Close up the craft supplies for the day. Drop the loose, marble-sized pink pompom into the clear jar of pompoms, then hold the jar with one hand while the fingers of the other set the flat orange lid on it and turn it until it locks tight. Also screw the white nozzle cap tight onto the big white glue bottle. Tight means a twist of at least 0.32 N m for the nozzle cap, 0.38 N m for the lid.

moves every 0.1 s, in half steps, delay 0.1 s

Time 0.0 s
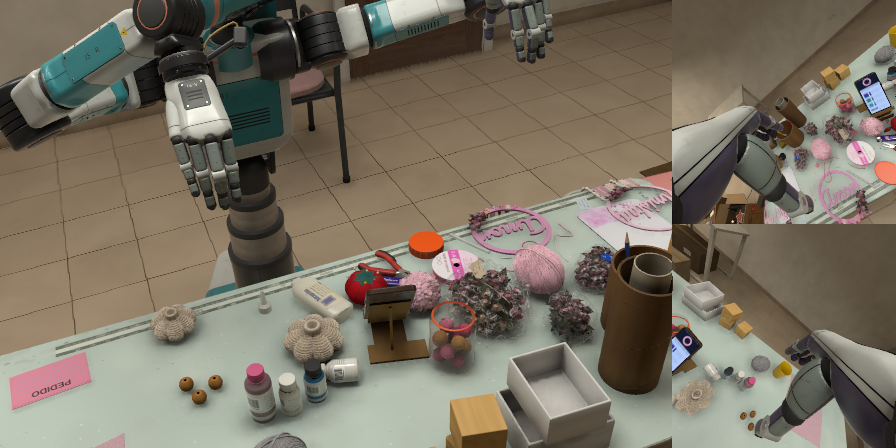C536 R449626454500600500532500405093t515490622i521603619m504605623r487605619l472601598e370617496 L560619530500600500468500595093t515510622i521397619m504395623r487394619l472398598e565624614

hold
L502506498500498500500t500496500i500503501m500504500r500504500l500502501
L505518493500496500500t500493500i500506502m500507500r500507500l500505503
L515540486500492500500t500490500i500509503m500510500r500510500l500507504
R500498502 L524564478500488500500t500489500i500510503m500511500r500511500l500507503
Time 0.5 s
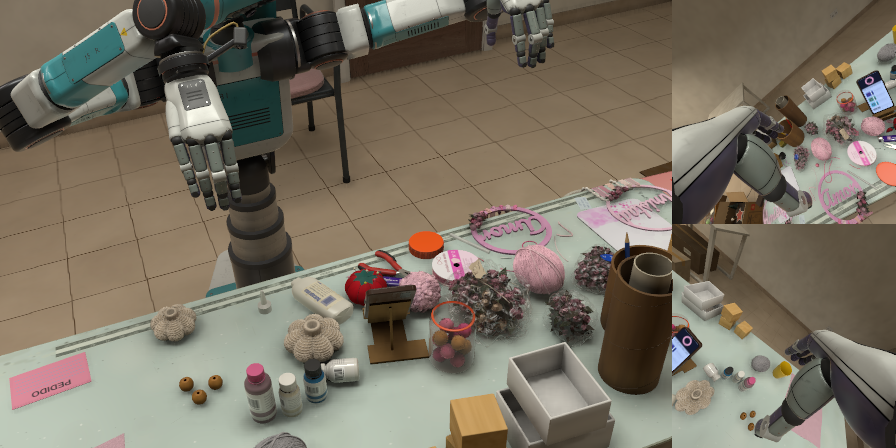C536 R449626454500600500532500405093t515490622i521603619m504605623r487605619l472601598e370617496 L561622529500600500466500594089t515505622i521401620m504400623r488400620l472402600e565625614

L531582471500484500500t500489500i500511502m500511500r500511500l501507503
L533590469500482500500t500489500i500511501m500511500r500511500l501507503
L533592469500482500500t500490500i500511501m500511500r500511500l500506502
L533592467498480500500t500493500i500511500m500511500r500511500l500507502
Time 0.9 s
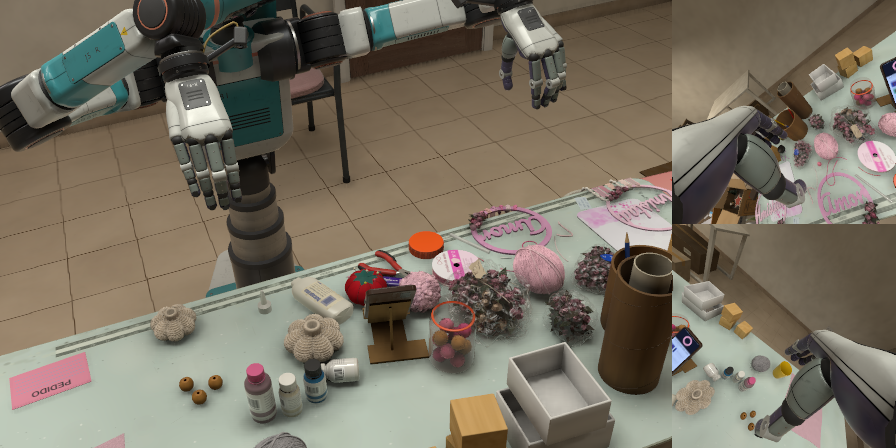C536 R449626454500600500532500405093t515490622i521603619m504605623r487605619l472601598e370617496 L567640522500600501455499589062t515491622i521415623m504414623r488414620l472411604e566630616

L533592467498480500500t500494500i500505500m500505500r500504500l500508502
L533592467500482498500t500495500i500502500m500505500r500504500
L535592466500482498500t500494500i500503500m500504500r500504500l500506502e501510486
L535592466500480500500t500499500i500505500e504508481
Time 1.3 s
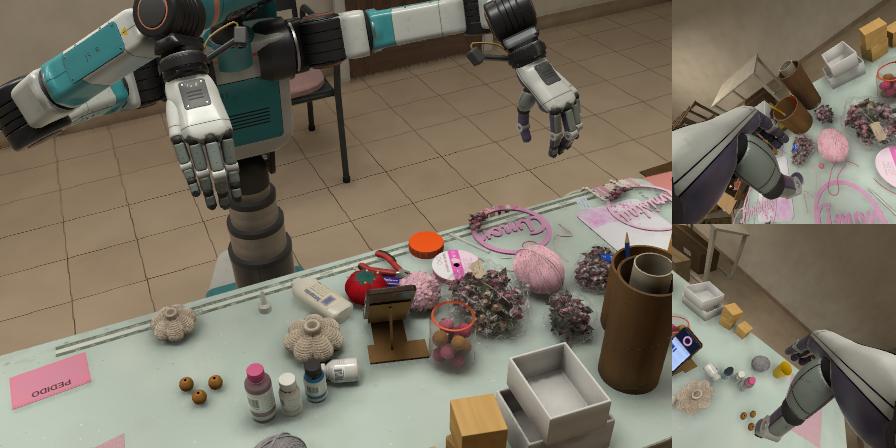C536 R449626454500600500532500405093t515490622i521603619m504605623r487605619l472601598e370617496 L575661515500600501442500582047t515484622i521422623m504422623r488421620l472419606e566635615

L531594471498482500500t501483495i499515498m500507498e504508478
L527596471498484500500t500502500i500501500m500501500l500499500
L520592480498488498500t500501500m500499500l500501500
L511590491500494498500t499506502
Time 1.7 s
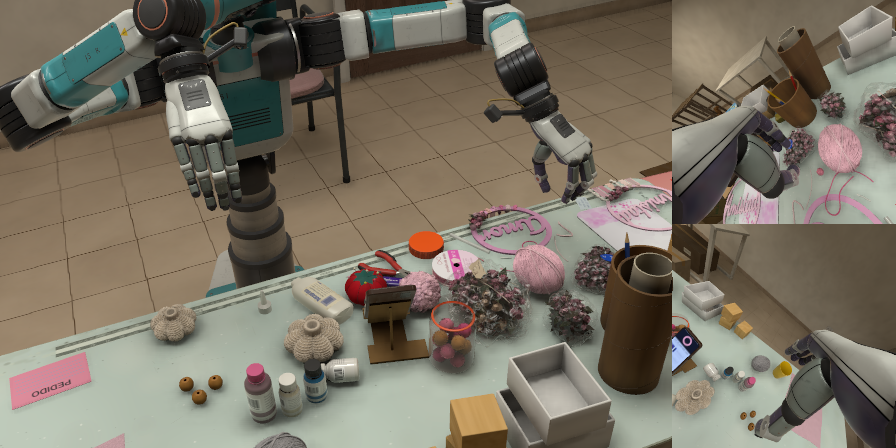C536 R449626454500600500532500405093t515490622i521603619m504605623r487605619l472601598e370617496 L582682508499600500432500573033t516476621i521430623m504427622r488425620l472422607e567637610

L504572498
L500548500
L500524500
L500508502
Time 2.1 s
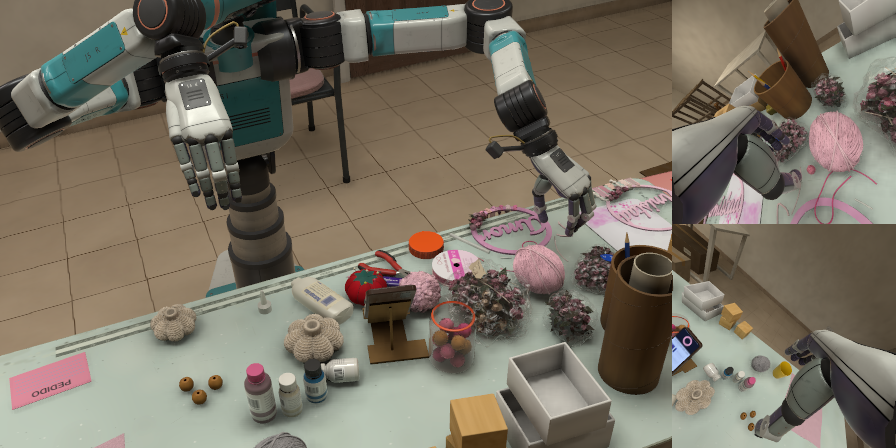C536 R449626454500600500532500405093t515490622i521603619m504605623r487605619l472601598e370617496 L583695507500600500431500572040t515480622i521425623m504425623r488425620l472423607e567640608

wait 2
L498498500
hold
L500502500t500497500i500503500m500502500r500503500l500503500
L500514502t500495499m500501500
